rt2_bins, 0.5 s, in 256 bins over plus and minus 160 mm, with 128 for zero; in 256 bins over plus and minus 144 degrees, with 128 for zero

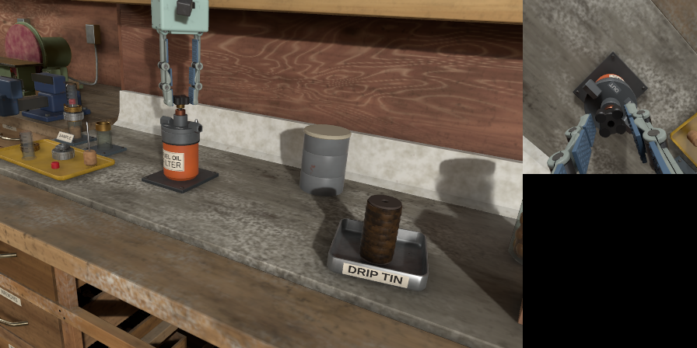R 559 348 185, 0 0 -100, -100 6 0, 40. Base. Camera 197 -452 342, 55 76 -35, 82 -57 6

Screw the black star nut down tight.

0 128 128 128 128 128 172 167 128 128 128
